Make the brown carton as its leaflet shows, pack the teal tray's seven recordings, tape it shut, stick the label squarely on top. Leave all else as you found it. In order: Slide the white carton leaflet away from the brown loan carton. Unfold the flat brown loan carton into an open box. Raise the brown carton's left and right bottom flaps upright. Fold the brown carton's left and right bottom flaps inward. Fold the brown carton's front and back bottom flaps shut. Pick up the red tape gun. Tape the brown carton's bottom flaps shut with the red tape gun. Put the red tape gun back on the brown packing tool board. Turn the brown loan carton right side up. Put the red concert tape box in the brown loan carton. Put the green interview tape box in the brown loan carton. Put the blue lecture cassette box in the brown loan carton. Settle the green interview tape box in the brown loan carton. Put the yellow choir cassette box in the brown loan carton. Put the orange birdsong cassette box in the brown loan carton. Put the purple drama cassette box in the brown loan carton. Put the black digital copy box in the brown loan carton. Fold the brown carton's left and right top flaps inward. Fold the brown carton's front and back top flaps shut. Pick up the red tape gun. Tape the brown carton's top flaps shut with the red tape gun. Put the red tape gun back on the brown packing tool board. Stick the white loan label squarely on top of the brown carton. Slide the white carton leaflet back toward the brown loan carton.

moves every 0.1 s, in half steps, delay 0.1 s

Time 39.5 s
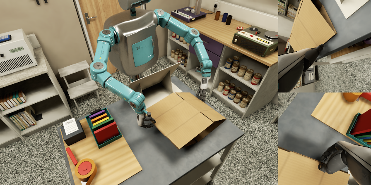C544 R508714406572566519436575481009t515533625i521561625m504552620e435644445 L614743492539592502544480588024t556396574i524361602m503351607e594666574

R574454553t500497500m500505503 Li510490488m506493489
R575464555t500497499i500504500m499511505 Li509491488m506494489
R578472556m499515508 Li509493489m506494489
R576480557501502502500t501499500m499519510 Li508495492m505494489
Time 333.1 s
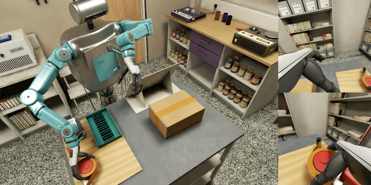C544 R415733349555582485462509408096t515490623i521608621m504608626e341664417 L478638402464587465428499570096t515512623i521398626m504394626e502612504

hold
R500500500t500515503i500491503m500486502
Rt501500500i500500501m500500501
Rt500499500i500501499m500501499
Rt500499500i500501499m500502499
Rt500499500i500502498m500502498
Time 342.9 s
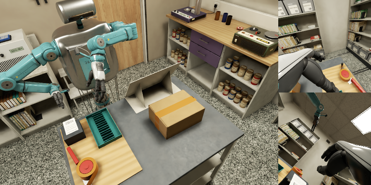C544 R363700435545542422521409463027t515526624i521568625m504568625e288657451 L437638397459587471442499581096t515512623i521398626m504394626e478612494

hold
hold
hold
hold
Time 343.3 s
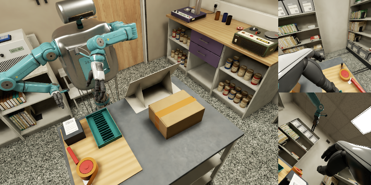C544 R363700435545542422521409463027t515526624i521568625m504568625e288657451 L437638398459587472442499581096t515512623i521398626m504394626e478612494

hold
hold
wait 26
R503544497
R506586492
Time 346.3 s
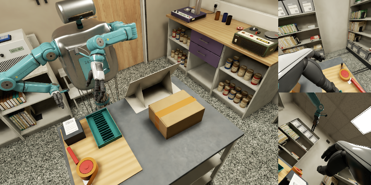C544 R363700435545542422521409463027t515526624i521568625m504568625e288657451 L437638398459587472442499581096t515512623i521398626m504394626e478612494

R511604482
R515596473
R519572467
R522542462
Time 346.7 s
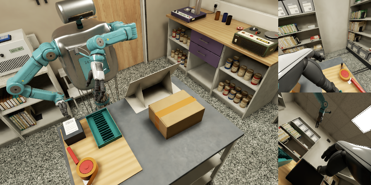C544 R365720430546542421521409464027t515526624i521568625m504568625e293670454 L437638398459587472442499581096t515512623i521398626m504394626e478612494

R521520465
R517510472
R510502484
hold
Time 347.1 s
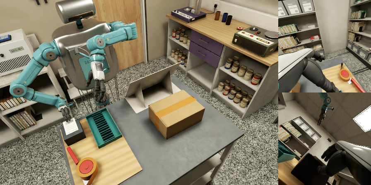C544 R369725424545542421521409464027t515526624i521568625m504568625e296674454 L437638398459587472442499581096t515512623i521398626m504394626e478612494

hold
Rt500503500i500498500m500498500
Rt500505500i500496500m500496500
Rm500496500
Rt500504500i500496500m500496500
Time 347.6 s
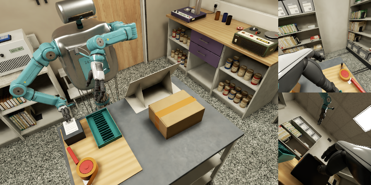C544 R369724424545542422521409463022t515529624i521566625m504566625e296674454 L437638398459587472442499581096t515512623i521398626m504394626e478612494

Rt500504500i500496500m500496500
Rt500504500i500496500m500496500
Rt500504500i500496500m500496500
Rt500504500i500496500m500496500
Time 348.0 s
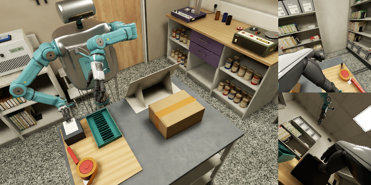C544 R369724424545542422521409463012t515534624i521561625m504561625e296674454 L437638398459587472442499581096t515512623i521398626m504394626e478612494

Rt500504500i500496500m500496500
Rt500504500i500495500m500495500
Rt500504500i500495500m500495500
Rt499504500i500495500m500495500
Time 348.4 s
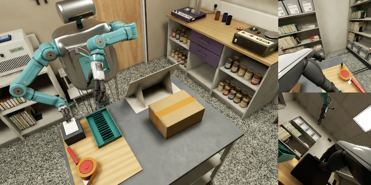C544 R369724424545542422521409463003t516538624i521556625m504556625e296674454 L437638398459587472442499581096t515512623i521398626m504394626e478612494

Rt500503499i500498499m500499499
Rt501511496i499494497m500497498
Rt502518492i499489494m500495496
Rt502518492i499488494m500494496
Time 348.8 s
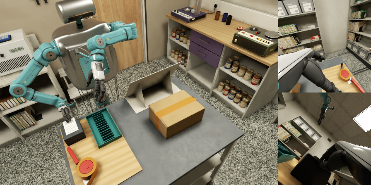C544 R369724424545542422521409464000t515540624i521554625m504554625e296674454 L437638398459587472442499581096t515512623i521398626m504394626e478612494

R500502500t502517493i499487495m500492497
hold
hold
hold
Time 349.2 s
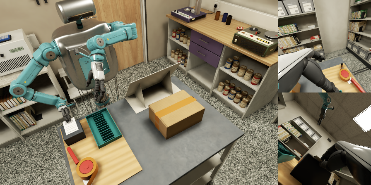C544 R369724424546542421521409464000t515542623i521553625m504554625e296674454 L437638398459587472442499581096t515512623i521398626m504394626e478612494

Rm501493496
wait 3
R497478503 L509506503501502498500t500491502i500502500m500504500
R497454503 L517512507503504495500t500485502i500507500m500510500
R499438498 L522516510502506493500t500485501i500508500m500511500
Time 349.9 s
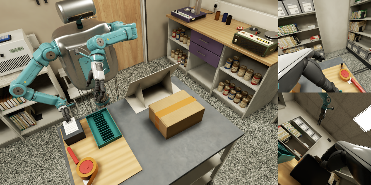C544 R369724424546542421521409464000t515542623i521553625m504553625e295673453 L437638398459587472442499581096t515512623i521399626m504394626e479612494

R507434483 L522514510502506493500t500489500i500506499m500511500
R523438451 L523514508502506493500t500491500i500507499m500511500
R536442424 L523516508503506495500t500489500i500509500m500512500
R540444413 L523516508503506495500t500489500i500510500m500512500
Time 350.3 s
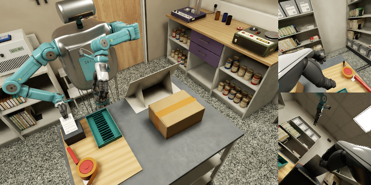C544 R371710419545543422521409463000t516542623i521552625m504553624e292664450 L442642400462589475445500584068t515493625i521410626m504409626e482613495

R540442413 L521514508504506493500t500491500i500510500m500512500
R540444411500502500500 L520514511504508493500t500492500i500510500m500510500
R535450408501504504500 L519516509502506493500t500498500i500505500m500506500
R519470402506510513500 L521516508502506493500t500497500i500505500m500503500
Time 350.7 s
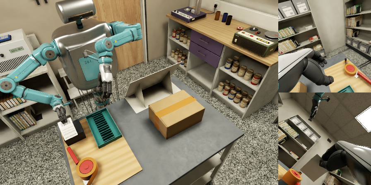C544 R379698401545542421521409463000t516542623i521552625m504553624e294658444 L447645402466591479449501586042t515482625i521423626m504424626e486615497

R498494398513518521500e513482479 L523514508502506493500t500495499i500505499m500503499
R477522404517524528500 L522514510503506495500t500498500i500502500m500501500
R463542413521528535500 L522516510503506495500
R459554427526526538500 L522516510504506493500i500499500
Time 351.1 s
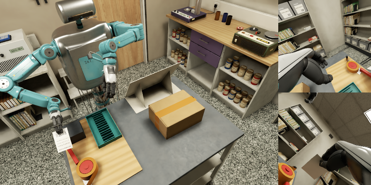C544 R379697381530553421528416454000t516542623i521552625m504553624e296655441 L452648404469593481453502588033t515477624i521429625m504428625e489616499

R462556436531520541500 L521516508504506493500t500501500
R469556447537514539500 L521514508502506493500
R479554458541508538500 L521516508502506493500
R494548473541500533500 L521514508503506495500
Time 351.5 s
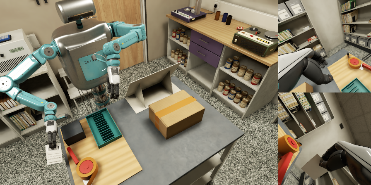C544 R371709367501573432540438433000t516542623i521552625m504553624e298655438 L456651406473595485457502590035t515479625i521428625m504428626e492617500

R508540485544492528500 L521514508503506495500
R525530501545482524500 L522514510502506493500
R541520513543474518500e512496486 L522516510502506493500e511498509
R555508523541468513500e526488475 L523516508502506493500
